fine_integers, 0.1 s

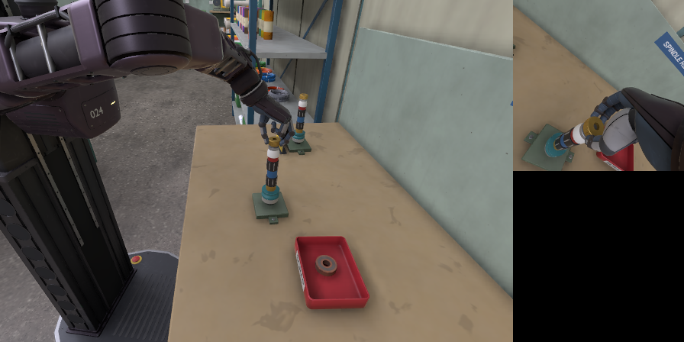R 512 48 216, 0 0 -100, 99 11 0, 22, tips 12 22 104, 20 56 105, 5 56 105, -8 33 49, -18 33 44. Camera 521 -537 506, -7 83 -55, 99 11 3
51170,4805,21597,-20922,-23421,-54,2162,1157,2175,10400,2030,5633,10538,462,5561,10476,-798,3332,4858,-1769,3290,4378

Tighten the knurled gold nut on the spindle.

51140,4841,21609,-26316,-17095,-24,694,1571,3594,10101,1912,4831,10325,466,4918,10223,-798,3433,4761,-1769,3390,4281
